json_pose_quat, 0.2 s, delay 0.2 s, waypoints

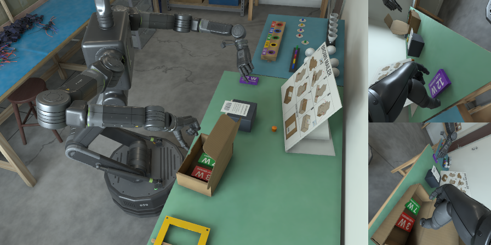R 324 -458 955, 37 -21 -91, 50 87 0, 40, tips 15 9 125, 15 84 125, 6 44 74, -10 40 66, -22 39 59. L 646 54 836, 45 -20 -87, 39 92 -1, 53, tips 15 0 124, 15 -93 125, 6 -43 74, -10 -40 66, -21 -39 60. Base. Camera 331 -1239 1825, -2 71 -70, 99 -5 -9
{"right": {"position": [0.324, -0.458, 0.955], "rotation": [0.209, 0.253, 0.943, -0.055], "gripper": 0.040, "thumb": [0.015, 0.009, 0.125], "index": [0.015, 0.084, 0.125], "middle": [0.006, 0.044, 0.074], "ring": [-0.010, 0.040, 0.066], "little": [-0.022, 0.039, 0.059]}, "left": {"position": [0.646, 0.054, 0.836], "rotation": [0.246, 0.192, 0.949, -0.055], "gripper": 0.053, "thumb": [0.015, 0.000, 0.124], "index": [0.015, -0.093, 0.125], "middle": [0.006, -0.043, 0.074], "ring": [-0.010, -0.040, 0.066], "little": [-0.021, -0.039, 0.060]}, "base": [0.000, 0.000, 0.000]}

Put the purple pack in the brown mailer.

{"right": {"position": [0.324, -0.457, 0.954], "rotation": [0.211, 0.260, 0.941, -0.055], "little": [-0.021, 0.039, 0.059]}, "left": {"position": [0.648, 0.054, 0.817], "rotation": [0.243, 0.191, 0.950, -0.052], "gripper": 0.054, "thumb": [0.015, 0.000, 0.125], "middle": [0.006, -0.044, 0.074], "ring": [-0.010, -0.041, 0.065]}, "base": [0.000, 0.000, -0.001]}
